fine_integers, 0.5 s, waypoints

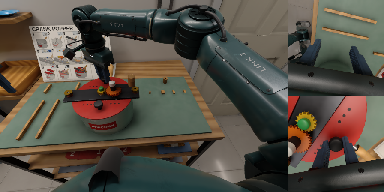R 530 51 1002, 0 0 -100, 75 67 0, 27. L 455 352 1034, 0 -1 -100, 99 -15 0, 60. Base. Head -13 46. Camera 107 -18 1302, 68 -16 -72, -23 -97 0
52956,5063,100238,-12803,-28628,-21,2728,45540,35156,103436,23790,20416,-22,6035,0,0,0,-2297,7991

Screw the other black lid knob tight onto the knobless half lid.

53052,4961,99929,-25761,-17921,2,58,45588,35156,103430,23791,20418,-27,6035,-1,-9,0,-2300,7991
